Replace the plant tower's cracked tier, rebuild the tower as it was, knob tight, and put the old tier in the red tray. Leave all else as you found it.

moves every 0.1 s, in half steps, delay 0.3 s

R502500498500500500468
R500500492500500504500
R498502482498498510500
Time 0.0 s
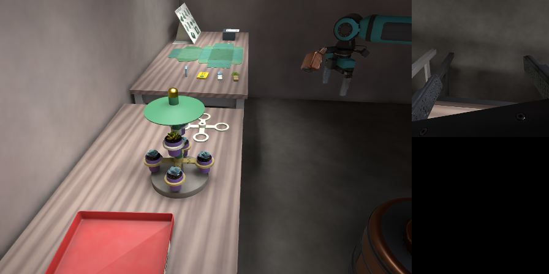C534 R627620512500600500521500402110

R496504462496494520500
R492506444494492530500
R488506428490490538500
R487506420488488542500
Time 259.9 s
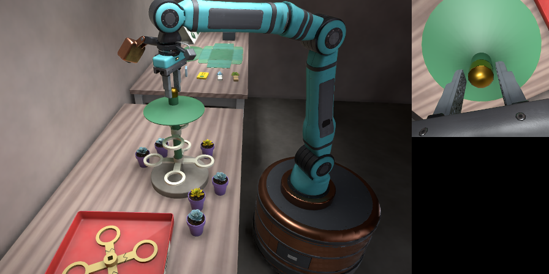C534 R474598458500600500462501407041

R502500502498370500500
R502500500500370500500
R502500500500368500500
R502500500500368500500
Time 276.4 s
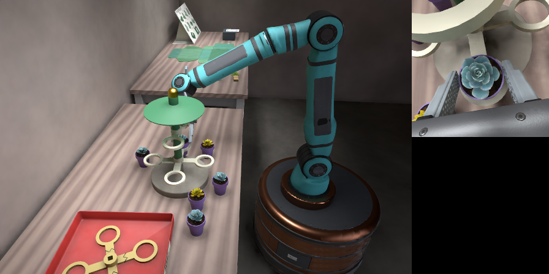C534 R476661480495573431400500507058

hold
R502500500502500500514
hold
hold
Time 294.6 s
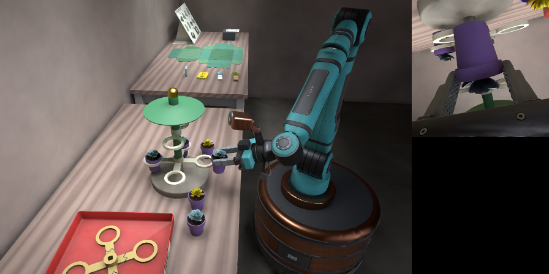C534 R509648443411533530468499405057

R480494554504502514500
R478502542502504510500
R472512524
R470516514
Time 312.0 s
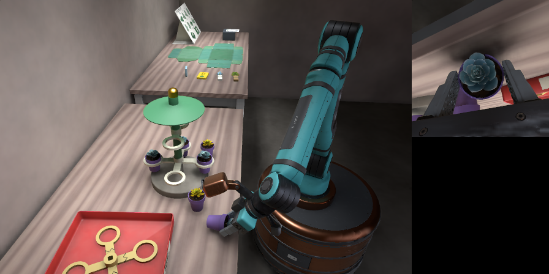C534 R514681396444580522464500407057

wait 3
R496484502
R490468502500498498500
R476446506498490494500
R466438512494482486500
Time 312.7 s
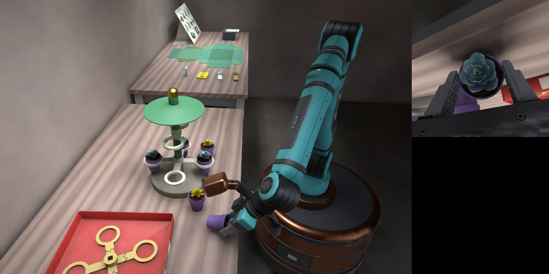C534 R514681396444580522464500407057

R458434516492474480500
R456436518492468474500
R454440518494464474500
R456444518494464472500
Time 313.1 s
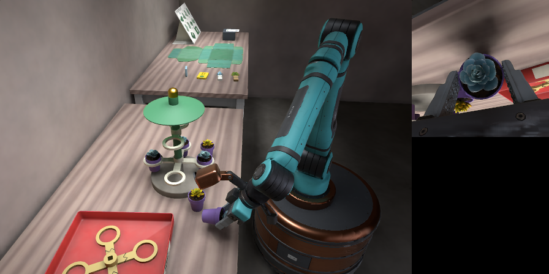C534 R509672397447583517470500405057

R458448518496464472500
R460452518496464472500
R464456518498464472500
R468460518500464472500
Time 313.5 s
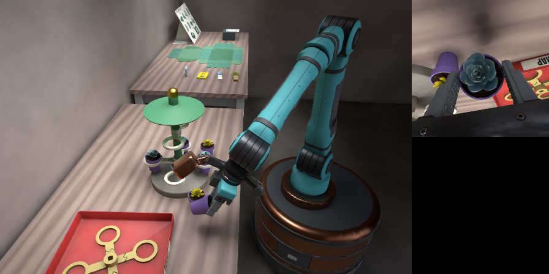C534 R501662400460592504491500400057

R474464518504464472500
R478468518504464472500
R482472520506464472500
R484476518508464472500
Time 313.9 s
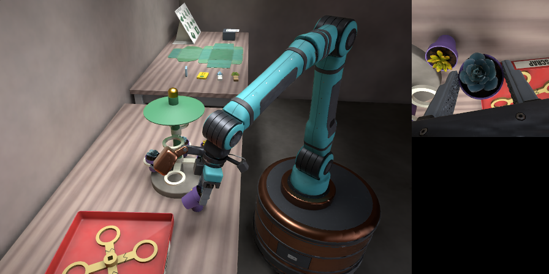C534 R495654402477597496512499401057

R486478520510464472500
R488480518510464474500
R490484520512464474500
R492486518514464474500
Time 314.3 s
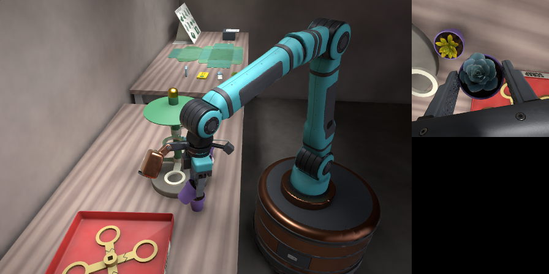C534 R492649405494600497534499406057

R494488518516464474500
R494490520516466476500
R494490520518466478500
R492490522518466478500
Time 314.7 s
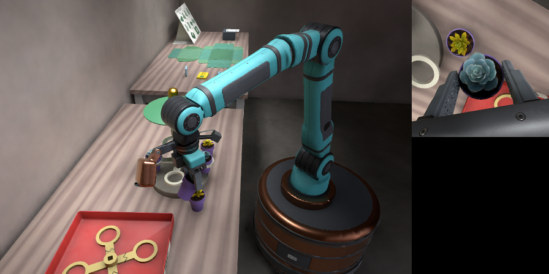C534 R490646408510599505553499416057

R492492520520464478500
R488494522522464480500
R488496522524464480500
R486496524524466482500
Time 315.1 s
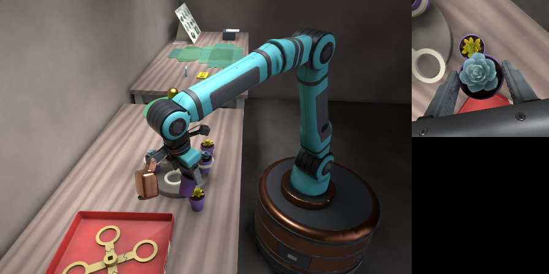C534 R488645412521596519570499429057

R484496524524466484500
R482496524526464486500
R478498524526464486500
R476500524528464488500
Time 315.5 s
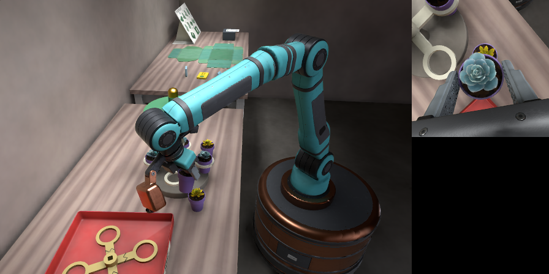C534 R486644415526589537584498445057

R472502526528466490500
R472504526528466492500
R470504526528464492500
R470506528528464494500
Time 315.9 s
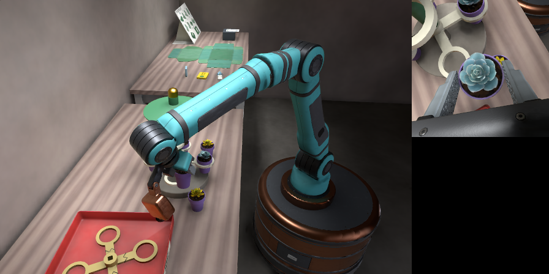C534 R482643419522580556593499464057

R470508528528466496500
R472508530526470498500
R478508530520476500500
R486510530514484500500
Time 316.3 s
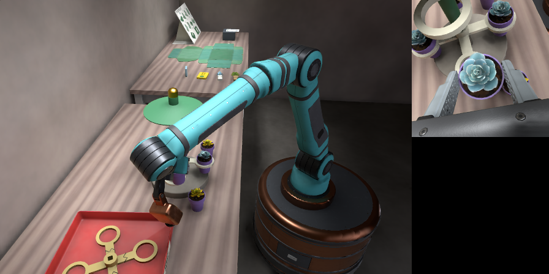C534 R476644424512568572599499485057

R494514532
R500516534
R502514526500498500500
R502506514
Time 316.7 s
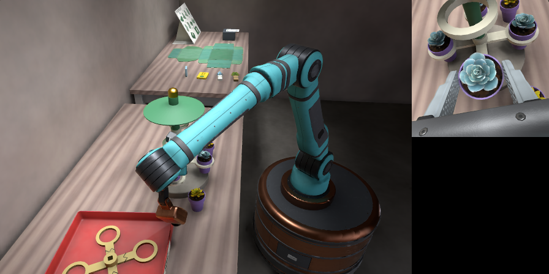C534 R472646428502559581600499498057

hold
hold
hold
hold
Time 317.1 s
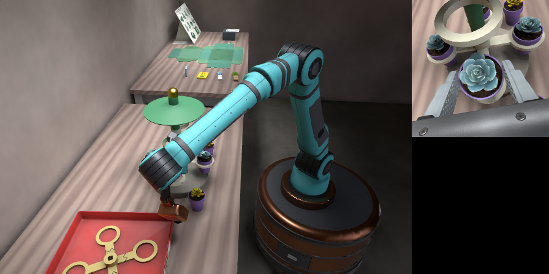C534 R472648432501558581600499499057

R502518508494500502500
R502536514488500502500
R502550518482500502500
R502552518480500502500
R502550514478500502500
R502544512478500502500
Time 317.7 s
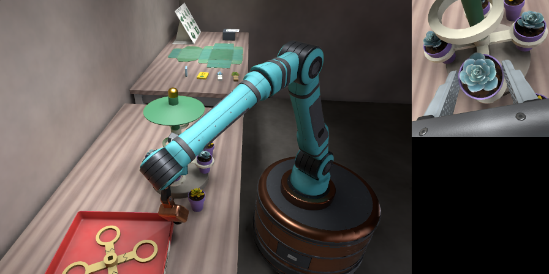C534 R472652433501562579600500499057

R502536508482500500500
R502526504488500500500
hold
R500506502496500502500
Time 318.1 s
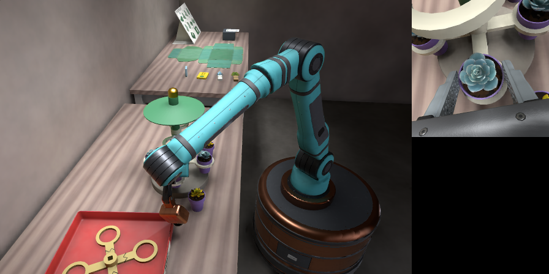C534 R472660435500571570600500499057

hold
hold
R502500502
R502500502500500498514
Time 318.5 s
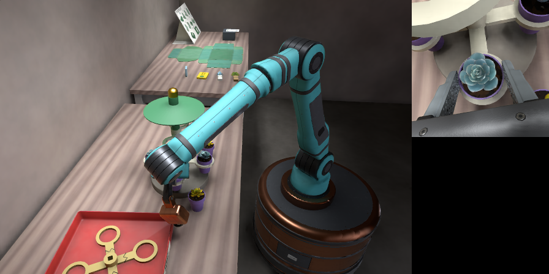C534 R472663436500574567600501499057

hold
hold
hold
R502498500
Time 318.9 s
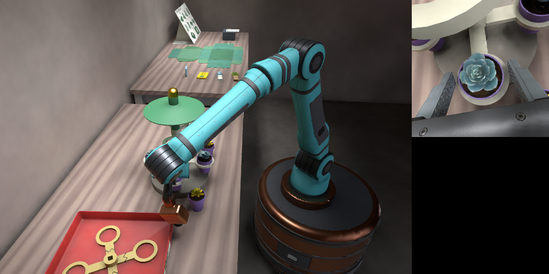C534 R473663436500574567600500499071

R502488490
R502474476
R502450456
R504436440498502502500
R512434430494510502500
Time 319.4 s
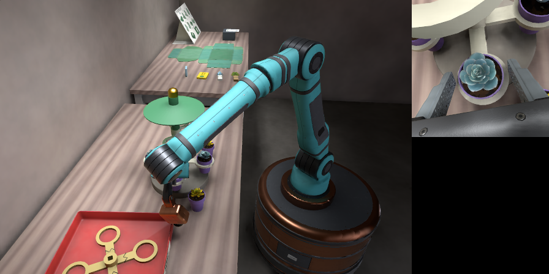C534 R473662435501574567600500499071

R522448428488518502506
R532464432482528502500
R538476436478534502500
R536486448476540504500
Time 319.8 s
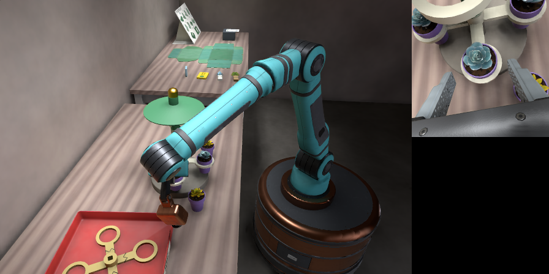C534 R473652426501575566600501498071

R532494458476540504500
R524498468476540506500
R520502476476538508500
R516504480474538510500
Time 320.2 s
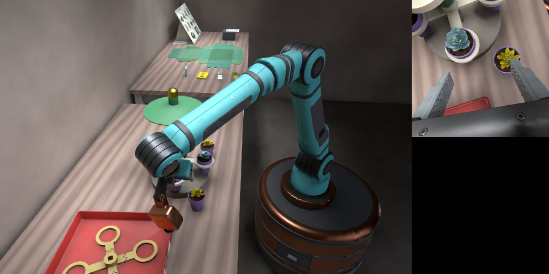C534 R479647414511582556598501479077

R514504484476538512500
R510504486476538514500
R508504488478538516500
R506504490478538516500
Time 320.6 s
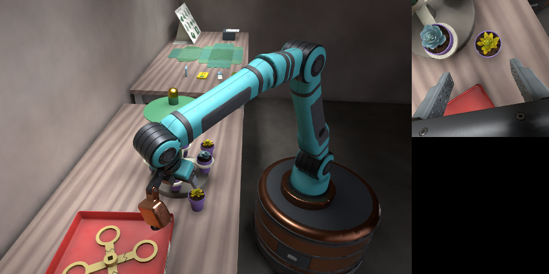C534 R482647409519590540590500456077

R506504492478538518500
R504504492480538520500
R504504494480538520500
R502506494482538520500
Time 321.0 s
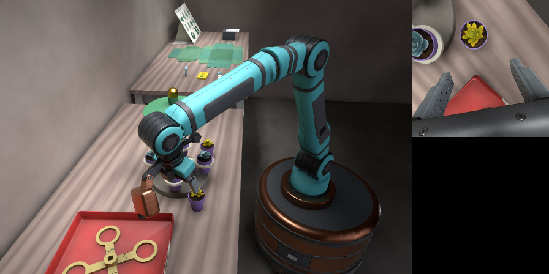C534 R484648406518596523578501437077

R500506498484538522500
R500504498486538524500
R500504498486538524500
R498504500486536526500
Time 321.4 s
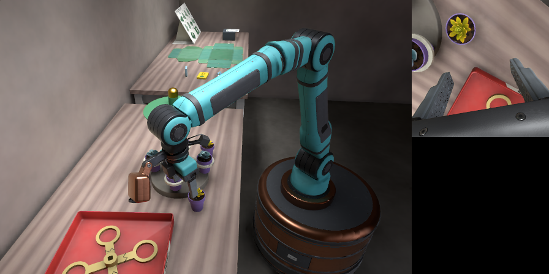C534 R484649404510599508561500420077

R498504500488536526500
R498504502490536526500
R498504502492538526500
R498504502494538526500
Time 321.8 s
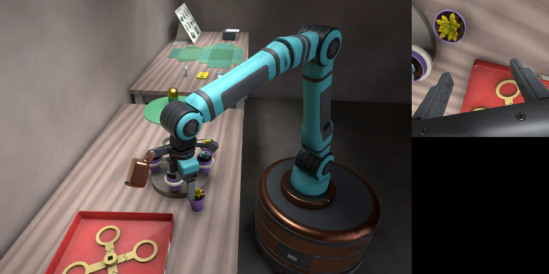C534 R484650404497600499540500409077

R498506504496538528500
R500506504498538528500
R500508504500538528500
R500506506500538528500
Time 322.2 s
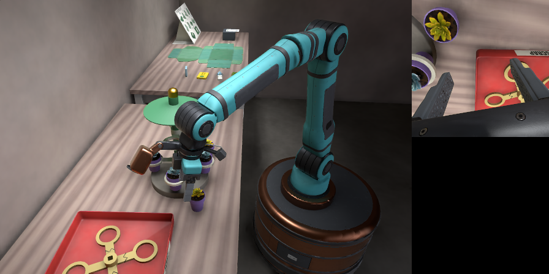C534 R483650404481598496519500402077

R502506506502536528500
R504506506504536526500
R504508506506538526500
R504510506506538526500
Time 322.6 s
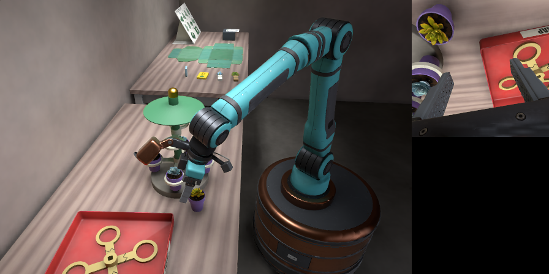C534 R483652404465594502495500400077

R506510508508538526500
R508512506510538526500
R508512508510538526500
R510514506512538524500
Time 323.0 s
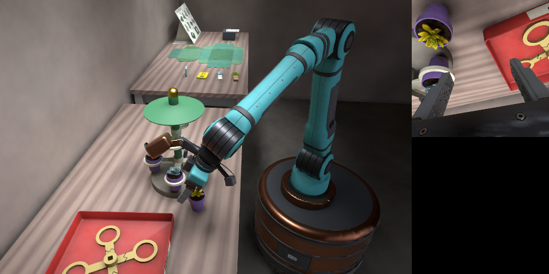C534 R483653405452587514473500404077

R512514508514538522500
R514516506516538522500
R516518506516538522500
R520520504518538520500
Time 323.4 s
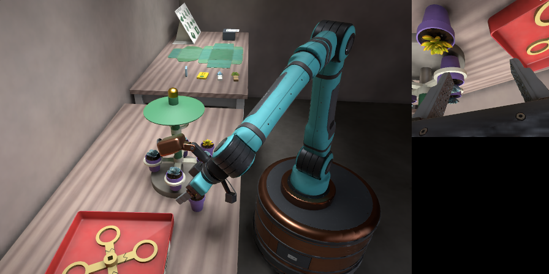C534 R484655406444577530452500412077

R522522506518538518500
R524524504520538518500
R524524504522538516500
R526524504522540516500
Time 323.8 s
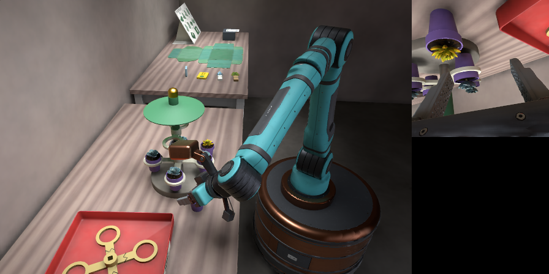C534 R487658407444566550433499426077

R526524504524540514500
R526524504522538512500
R524522504522534510500
R518518506518526508500
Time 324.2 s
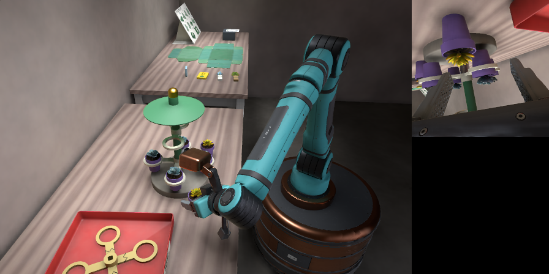C534 R491662407452553570418500443077

R512514506512518504500
R508508506506512502500
hold
hold
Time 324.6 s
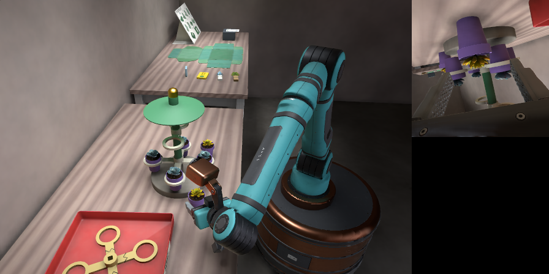C534 R495666407464540584408500461077

R502500502500500500500
hold
R500500504
R496506516
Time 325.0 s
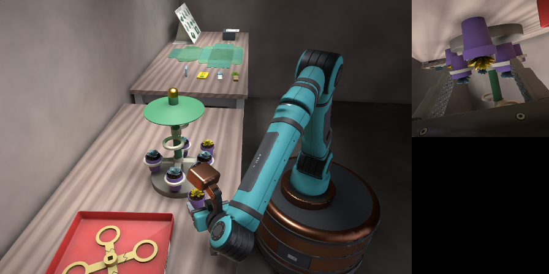C534 R496667408468538587406500466077

R490514532
R482524554
R478528566
R480526564
R484518548
R492510526
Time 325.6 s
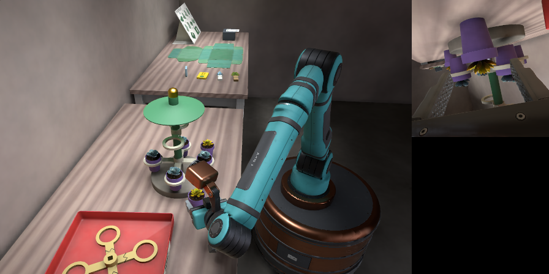C534 R494668412468538587406500466077

hold
hold
R502500502500500500497
R502500502500500500496
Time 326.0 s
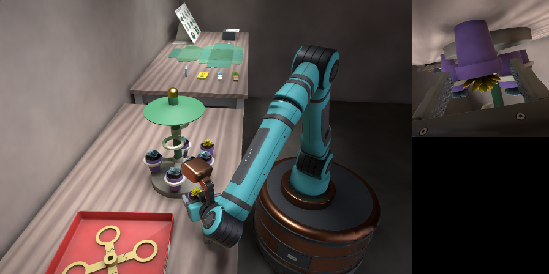C534 R491672421468538587406500466077

hold
R502500502500500500497
hold
R502500502500500500497
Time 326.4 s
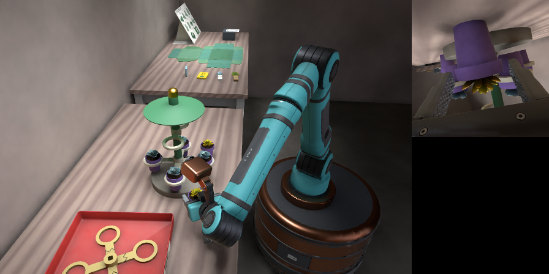C534 R491672421468537587406500466073

hold
R502500502500500500497
hold
R500502502500500500497
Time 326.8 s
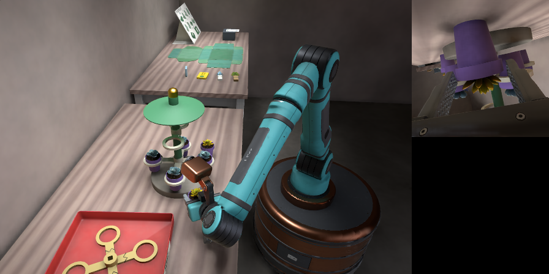C534 R491672421468537587406500466067

hold
R500500502500500500497
R502500502
R502500502500500500497
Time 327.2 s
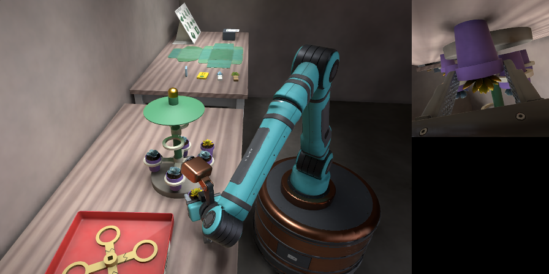C534 R491672421468537587406500466061

hold
hold
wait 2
R500486502
R498472502
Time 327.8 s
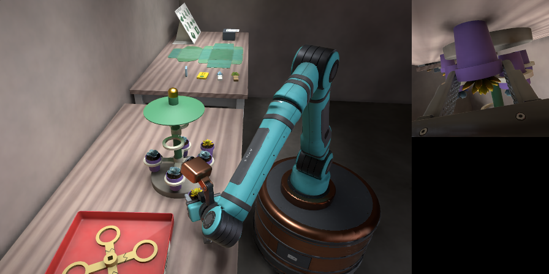C534 R491672421468537587406500466057

R492446502
R486424502
R480402504500502500500
R476388506500504500500
R474380508
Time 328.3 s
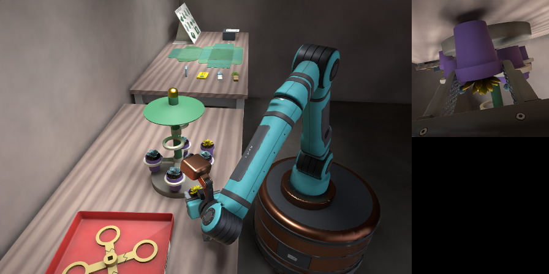C534 R490668421468537587406501466057

R474378508500504502500
R474378506
R474380504
R474384508
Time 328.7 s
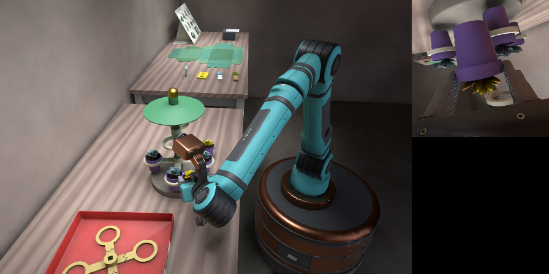C534 R486650422470538588405501467057

R476396516
R480424524
R484454528
R490480522
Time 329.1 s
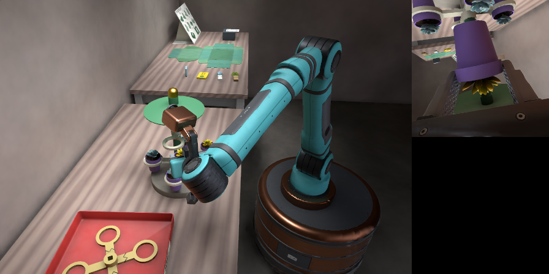C534 R481629422471538588405500469057

hold
R500498504500500500500
hold
hold
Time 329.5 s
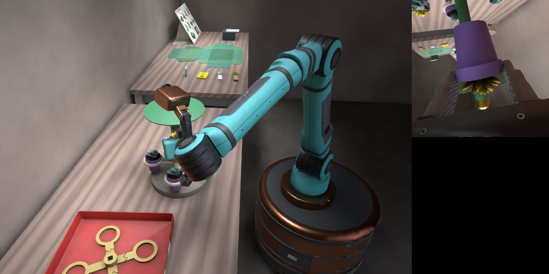C534 R478619426471538588405500469057

R496500526
R488500546
R484500562
R484498560502500502500
R488494546514500506500
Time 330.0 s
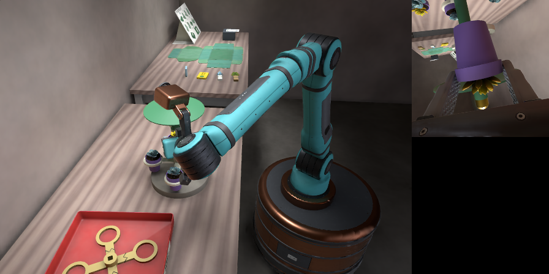C534 R478619427471537588405500469057

R492492534528500510500
R494492524538500512500
R496494518536500512500
R498500512526500508500
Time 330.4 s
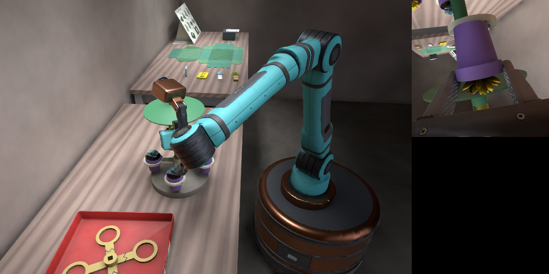C534 R475618437471535589405500469057

R500504510512502504500
R500516512498502500500
R498526514488500496500
R496538516482500494500
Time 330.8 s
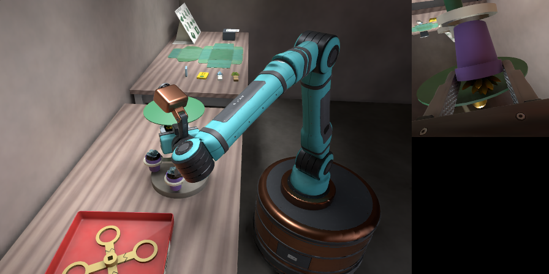C534 R474617440469515594405500469057

R498546516478500492500
R498548516476500492500
R498546514474500492500
R498536510478500494500
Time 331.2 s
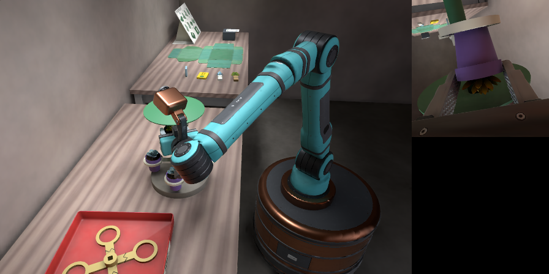C534 R473621442470518594405500469057

R500526506482500496500
R502514504
R502506502494500498500
hold
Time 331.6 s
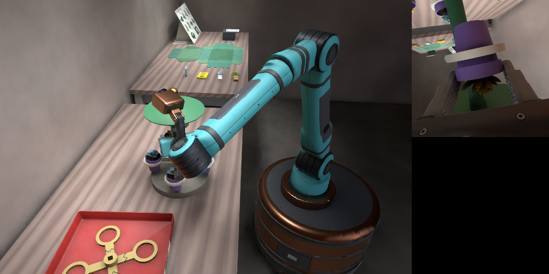C534 R472629444471533590405500469057

hold
hold
R502502502500500500514
hold
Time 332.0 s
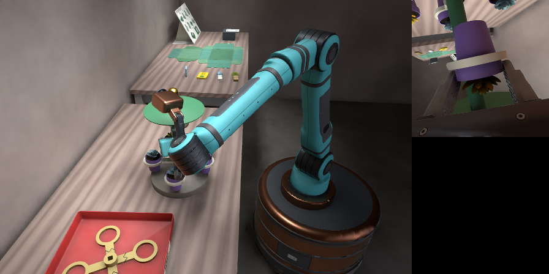C534 R472631444472538588405500469057

hold
hold
R504496494
R508490480
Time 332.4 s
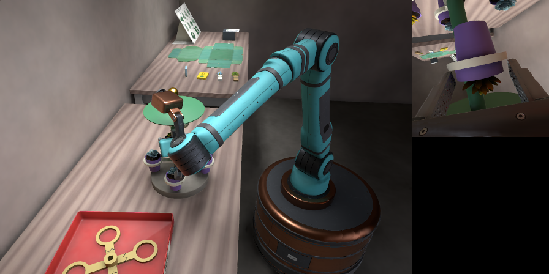C534 R472631444472538588405500469071

R516480456
R524470432
R536462424500494502500
R552456430500484500500
R568454452500472500506
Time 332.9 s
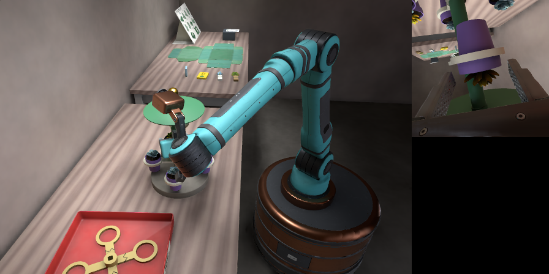C534 R474629439472538588405500469071

R578454475500462500500
R582458493500456500500
R580460507500452500500
R576464520498452500500
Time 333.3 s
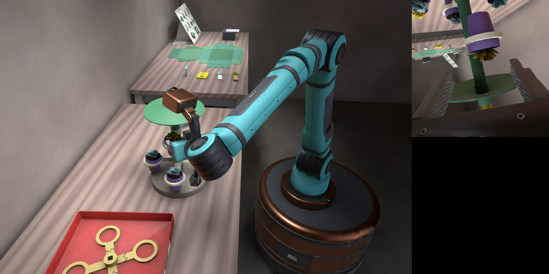C534 R483621428462537585409500459077

R568464532498452500500
R562466546498454500500
R556464558500452500500
R552464568500452500500
